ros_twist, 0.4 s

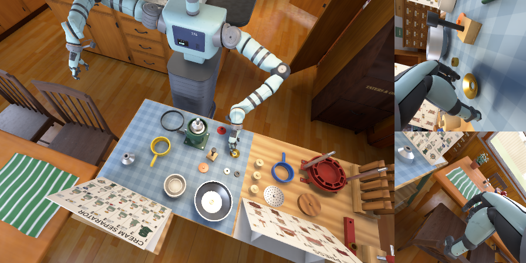R 502 -442 279, 0 0 -100, 100 0 0, 38, tips 13 5 96, 12 74 97, 5 37 62. L 506 432 45, 9 46 -89, -98 18 0, 49, tips 13 3 104, 12 -81 106, 6 -37 63. Base. Camera 966 328 970, -45 -13 -88, -33 94 3

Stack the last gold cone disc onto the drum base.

right_twist: {linear: {x: 0.000, y: 0.000, z: 0.000}, angular: {x: 0.00, y: 0.00, z: 0.00}}
right_gripper: {position: 0.038}
right_thumb: {thumb_x: 0.000, thumb_y: 0.000, thumb_z: 0.000}
right_index: {index_x: 0.000, index_y: 0.000, index_z: 0.000}
right_middle: {middle_x: 0.000, middle_y: 0.000, middle_z: 0.000}
left_twist: {linear: {x: 0.007, y: -0.017, z: -0.002}, angular: {x: 0.47, y: -0.15, z: -0.50}}
left_gripper: {position: 0.049}
left_thumb: {thumb_x: 0.000, thumb_y: 0.000, thumb_z: 0.000}
left_index: {index_x: 0.000, index_y: 0.000, index_z: 0.000}
left_middle: {middle_x: 0.000, middle_y: 0.000, middle_z: 0.000}
cmd_vel: {linear: {x: 0.000, y: 0.000}, angular: {z: 0.000}}
